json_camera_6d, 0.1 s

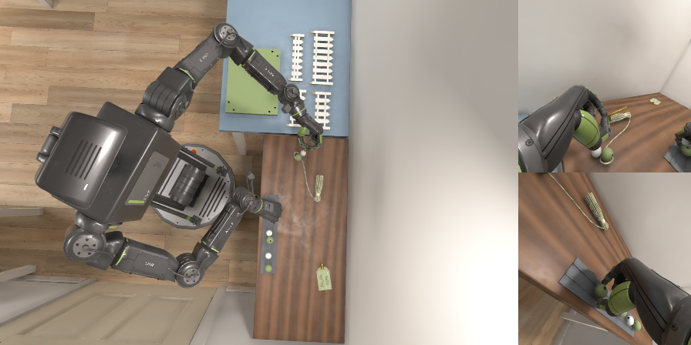R 48 167 1224, -1 45 89, 100 5 -1, 14, tips 15 27 124, 15 68 125, 7 44 70, -10 40 62, -21 39 56. L 192 -86 1167, -5 89 45, -95 -19 26, 0, tips 18 -38 106, 19 -50 108, 7 -44 63, -10 -42 56, -22 -42 51. Base. Camera 1263, 0 -11 -99
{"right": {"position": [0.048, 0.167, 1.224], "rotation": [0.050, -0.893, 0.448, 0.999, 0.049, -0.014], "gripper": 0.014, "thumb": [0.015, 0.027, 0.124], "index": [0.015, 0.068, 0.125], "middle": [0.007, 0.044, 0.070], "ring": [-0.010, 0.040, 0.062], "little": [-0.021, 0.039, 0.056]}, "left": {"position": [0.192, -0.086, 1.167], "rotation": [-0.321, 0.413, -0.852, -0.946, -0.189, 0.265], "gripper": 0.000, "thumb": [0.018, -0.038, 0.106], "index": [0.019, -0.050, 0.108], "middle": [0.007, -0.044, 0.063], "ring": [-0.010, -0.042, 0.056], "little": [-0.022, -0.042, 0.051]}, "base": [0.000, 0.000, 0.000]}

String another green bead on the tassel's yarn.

{"right": {"position": [0.048, 0.167, 1.222], "rotation": [0.050, -0.893, 0.448, 0.999, 0.049, -0.014], "gripper": 0.000, "thumb": [0.016, 0.033, 0.123], "index": [0.016, 0.062, 0.124], "middle": [0.007, 0.044, 0.067], "ring": [-0.010, 0.040, 0.059], "little": [-0.020, 0.039, 0.055]}, "left": {"position": [0.192, -0.086, 1.167], "rotation": [-0.321, 0.413, -0.852, -0.946, -0.189, 0.265], "gripper": 0.000, "thumb": [0.020, -0.047, 0.101], "index": [0.021, -0.043, 0.103], "middle": [0.007, -0.045, 0.063], "ring": [-0.010, -0.042, 0.056], "little": [-0.021, -0.041, 0.052]}, "base": [0.000, 0.000, 0.000]}
